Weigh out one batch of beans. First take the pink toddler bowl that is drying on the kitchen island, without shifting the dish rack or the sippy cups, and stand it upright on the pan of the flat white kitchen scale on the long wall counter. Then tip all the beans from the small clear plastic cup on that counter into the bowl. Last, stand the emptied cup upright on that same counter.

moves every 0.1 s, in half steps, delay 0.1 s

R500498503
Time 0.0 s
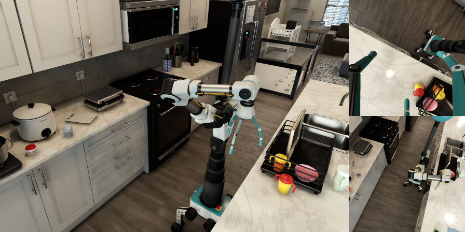C529 R582672496500600500561500579175t500404700i583548700m417548700e501619527

B500503500
B499512500
B499524500
R507494513 B498537500
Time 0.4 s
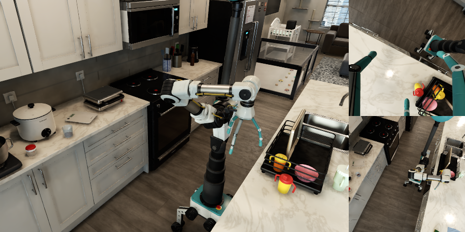C529 R582673497500600501561499579175t500404700i583548700m417548700e502619529

B498547500
B497556500
B497562500
B497566500
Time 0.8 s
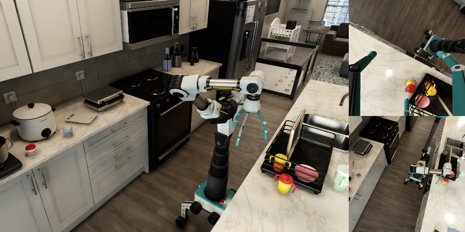C529 R595672515500600500561500579175t500404700i583548700m417548700e513617544

B497568500
B496568500
B496566500
B497561500
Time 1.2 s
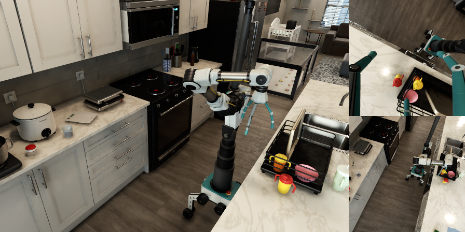C529 R612672539500600500561500579175t500404700i583548700m417548700e529618567

B498554500
B498546501
B498536501
B498524500
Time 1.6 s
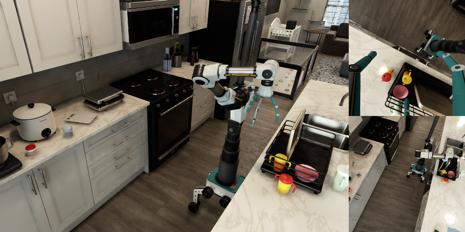C529 R625672557500600500561500579175t500404700i583548700m417548700e541619585

B499512500
hold
hold
hold
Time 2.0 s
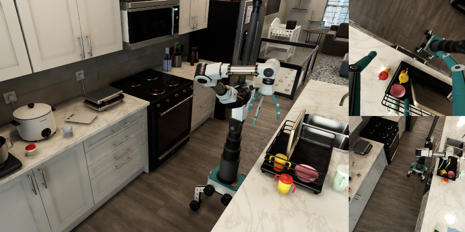C529 R627672560500600500561500579175t500404700i583548700m417548700e545620591

hold
hold
hold
hold
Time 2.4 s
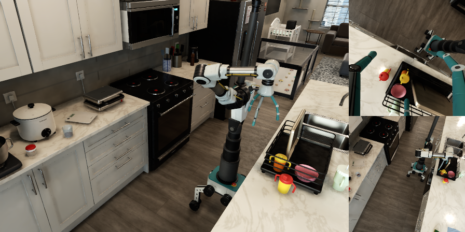C529 R626672559500600501561499579175t500404700i583548700m417548700e545619591

hold
hold
hold
R521510496500492500500t500504500i497498500m503498500
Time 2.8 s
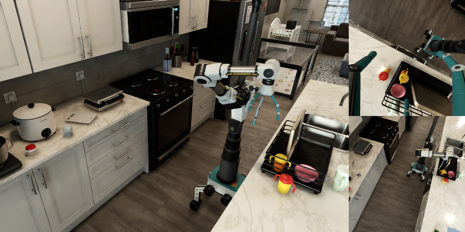C529 R627672560500600500561500579175t500404700i583548700m417548700e546619591

R544524488500484500500t500509500i492495500m508495500
R575542477500472500500t500512500i490494500m510494500
R597554467500464500500t500511500i490495500m510495500
R609562463500458500500t500507500i495498500m505498500
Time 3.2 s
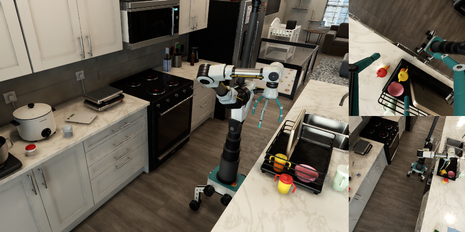C529 R634676557499600501553500585157t500415700i573542700m427542700e550618587

R614564462499456499500t500509501i488493502m512493502
R615566461499454499500t500501500i499499500m501499500
R615566461499454499500t500502499i498499499m502499499
R614566462500454497500t500512501i487492501m513492501
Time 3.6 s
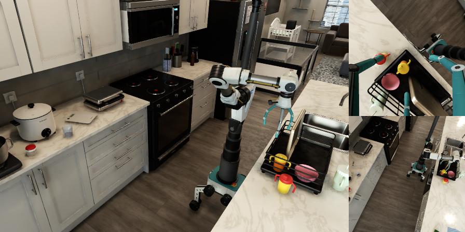C529 R652687550499600500531500595140t500423700i566538701m434538701e565615576

R617566462500456497500t500501500i500500499m500500499
R614566462499456496500
R614568462499456496500e604532438
R614570462499456496500e603546434
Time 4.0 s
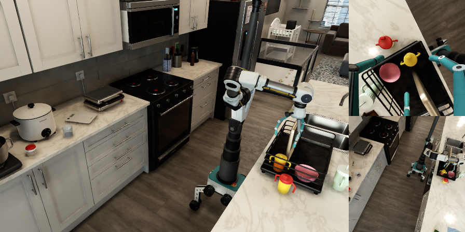C529 R671698544499600501506499600138t500424700i565537700m435537700e583615567

R612572461499456499500e603554436
R608576459499456499500e601564438
R602578462499458499500e597564448
R585572467500466497500e583558459
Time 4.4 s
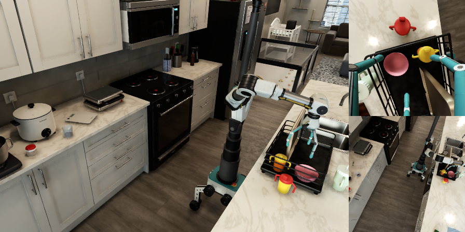C529 R689710537499600500481499598140t500424700i566538699m434538699e601621557

R567560474500474497500
R540538486497484497500
hold
hold
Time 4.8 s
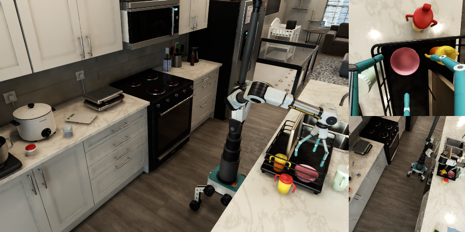C529 R700720532499600500467499594140t500424700i566538699m434538699e614629552

hold
R500498503500500500500
hold
hold
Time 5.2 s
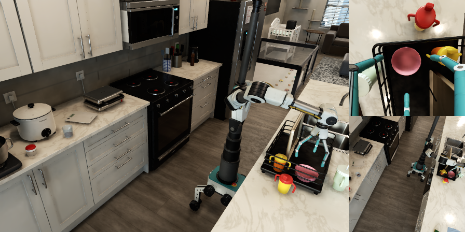C529 R700721532500600500466500594140t500424700i566538699m434538699e614629552

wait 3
R498494507
hold
hold
R500496506
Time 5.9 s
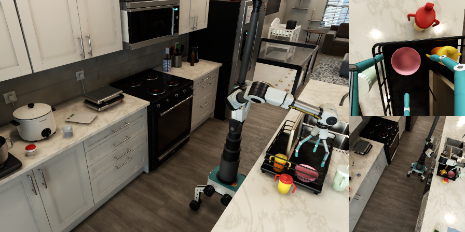C529 R700720532500600500466500594140t500424700i566538699m434538699e614629552

hold
hold
R501514501
R503534500
R504564499
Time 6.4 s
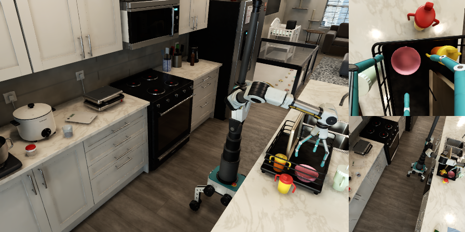C529 R700721533500600500466500594140t500424700i566538699m434538699e614629552

R504584499
R503600500501500499500
R500604503e515548475
R499598501e513548476
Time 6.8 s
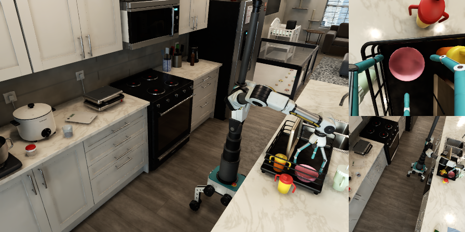C529 R701735532500600500466500594140t500424700i566538699m434538699e617633550

R499586504e513544479
R500568503
R500550503
R500528503
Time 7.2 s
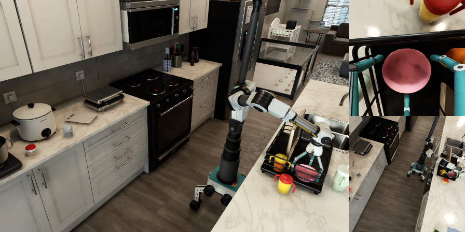C529 R701749532500600501466499594140t500424700i566538699m434538699e620639547

R499512504
hold
hold
hold
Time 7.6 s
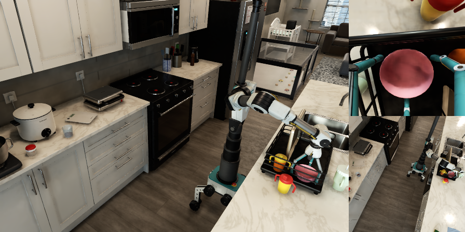C529 R701752532500600501466500594140t500424700i566538699m434538699e620641546

Rt500502500i497498500m503498500
Rt500507500i492496500m508496500
Rt500511500i489494500m511494500
Rt500511499i489494500m511494500
Rt500510499i495497500m505497500
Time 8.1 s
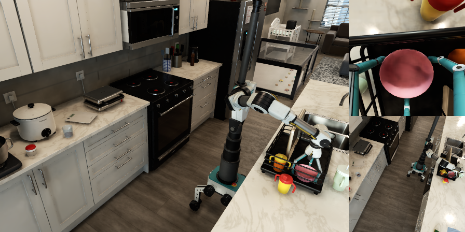C529 R701752532500600501466500594120t500433700i557533699m443533699e620641546

Rt500505500i496497500m504497500
Ri495497501m505497501
Rt500506500i488493500m512493500
Rt500512500i483491500m518490500
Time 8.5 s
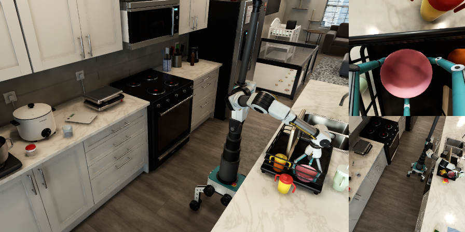C529 R701752532500600501466500594110t500439699i553530700m447531700e620641546

Rt500512500i484492499m518490499
Rt500508501i491497500m512493500
Rt500502500i498501500m505495500
Rt500498500i501503500m500498500
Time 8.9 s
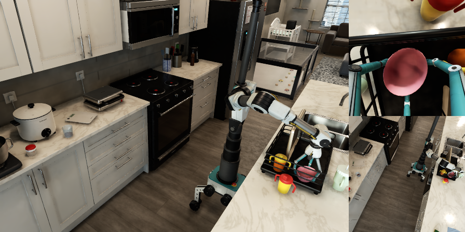C529 R701752532500600501466500594094t500445700i545526700m455527700e620641546

Rt500497500i504502500m497501500
Rt500505500i496496500m504498500
Rt500501500i501499500m499501500
R500496503t500505500i496497500m503498500
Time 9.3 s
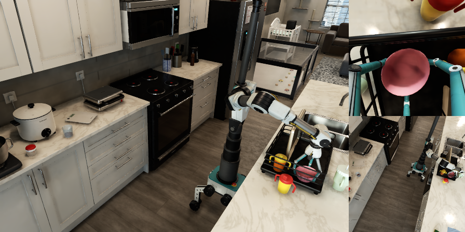C529 R701752532500600501466500594096t500444700i546528700m454526700e620641546

R500484503t500504500i497497500
R500466503t500503500i497498500m503498500
R500430503m502499500
R499400504i498500500
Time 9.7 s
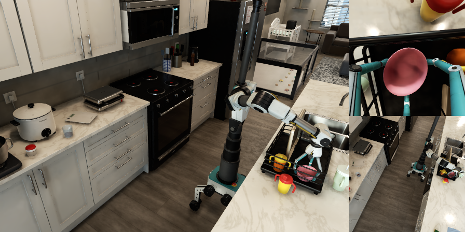C529 R701748532500600501466499594095t500445700i546527700m453527700e619639547

R500374503
R499362504t500501500i499500500e477460519
R497356503e477462519
R490360498e472480508
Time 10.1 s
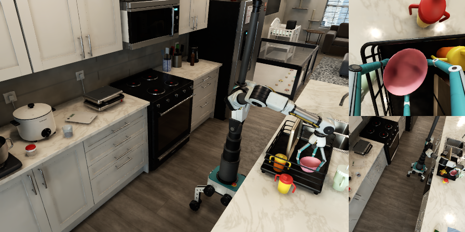C529 R701730532501600500466500594095t500445700i546527700m454527700e616633550

R465378484e455492502
R435402468499502501500e435502496
R406438449499504501500
R388468439500506500500
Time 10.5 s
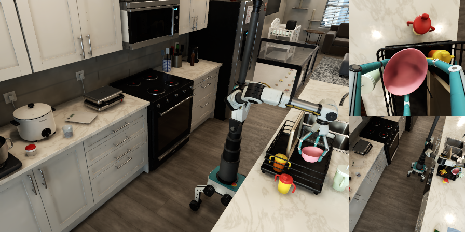C529 R695711528501600500467500594095t500445700i546527700m454527700e609630551

R381490435
R378498432501506501500
R378500435500506503500
R378498435499506501500
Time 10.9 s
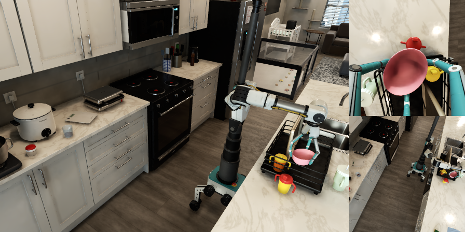C529 R676709517501600501470499595095t500445700i546527700m454527700e594633550

R378498435499504501500
R381498435499504501500
R396500445500504503500
R416500456499504501500
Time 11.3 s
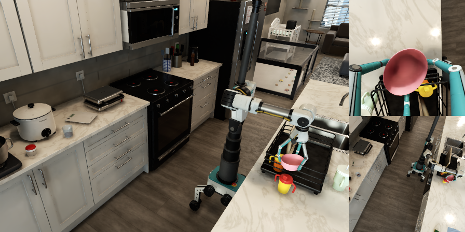C529 R656709506501600501472500596095t500445700i546527700m454527700e579639550

R447498474
hold
hold
hold
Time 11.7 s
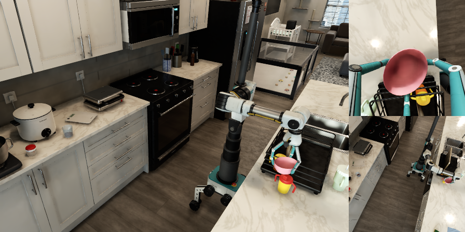C529 R647710501501600500474500596095t500445700i546527700m454527700e573643551

hold
B499500498
B498497493
B495493485
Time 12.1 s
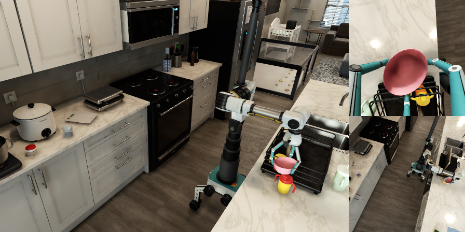C529 R647710501500600500474500597095t500445700i546527700m454527700e572643551

B492488477
B489484468
B486481460
B484478453
